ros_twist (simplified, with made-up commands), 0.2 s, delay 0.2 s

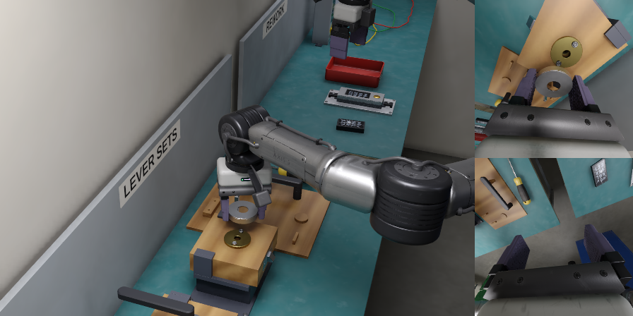R 516 38 313, 0 0 -100, 0 -100 0, 94. L 492 511 144, 0 0 -100, 77 64 0, 56. Camera -11 1336 861, 45 -72 -53, -84 -55 3

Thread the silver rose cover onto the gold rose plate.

right_twist: {linear: {x: 0.000, y: 0.000, z: 0.000}, angular: {x: 0.00, y: 0.00, z: 0.00}}
right_gripper: {position: 0.094}
left_twist: {linear: {x: -0.011, y: 0.028, z: -0.043}, angular: {x: -0.01, y: -0.02, z: 0.54}}
left_gripper: {position: 0.046}
